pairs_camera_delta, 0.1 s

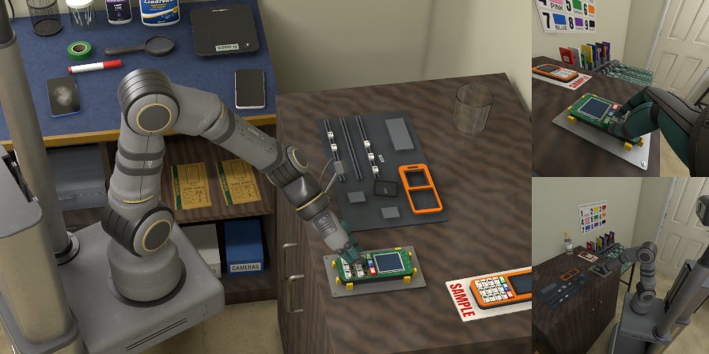R 175 144 1653, 60 51 62, 15 69 -71, 4, tips 12 28 105, 13 52 105, 6 37 58. Base. Camera 1305, -1 -71 -70

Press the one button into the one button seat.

position x=+0 y=+0 z=+0 grip=-4 thumb thumb_x=+0 thumb_y=+3 thumb_z=+0 index index_x=+0 index_y=-2 index_z=+0 middle middle_x=+0 middle_y=+0 middle_z=+0 | base forward=+0 left=+0 turn_left=+0.0
